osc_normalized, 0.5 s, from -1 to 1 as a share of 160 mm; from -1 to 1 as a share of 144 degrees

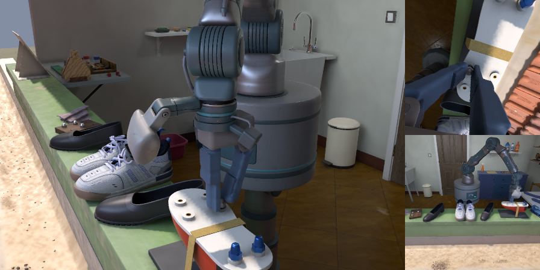R 572 241 144, 0 0 -100, 90 -43 0, 12. Base. Camera 1060 598 470, -74 -59 -33, -62 79 -1

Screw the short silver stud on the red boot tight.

[-0.003, -0.003, 0.004, -0.001, -0.001, -0.045, 0.46, 0.000, 0.000, 0.000]
